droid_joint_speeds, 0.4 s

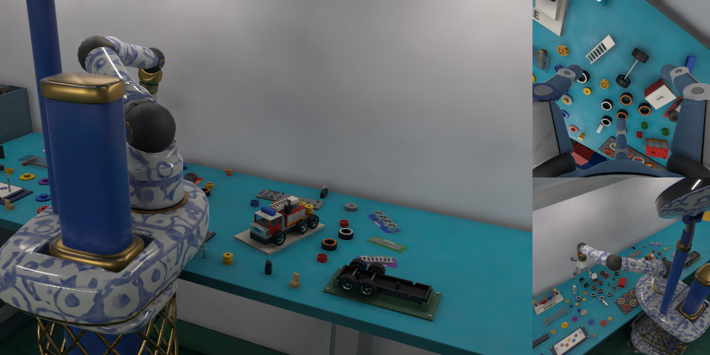R joints -58 70 -62 69 73 74 90, 579 332 130, 1 22 -98, -9 -97 -22, 119, tips 0 -68 147, 59 34 147, -59 34 147. Torso joints 587. Base. Camera -1038 -637 757, 88 29 -39, 33 -95 2

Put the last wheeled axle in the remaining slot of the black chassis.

[0.11, 0.26, 0.13, -0.37, 0.05, -0.12, 0.19, 0.16, 0.000, 0.000, 0.000, 0.000, 0.000, 0.000, 0.000, 0.000, 0.000, 0.000, 0.000, 0.000, 0.000]
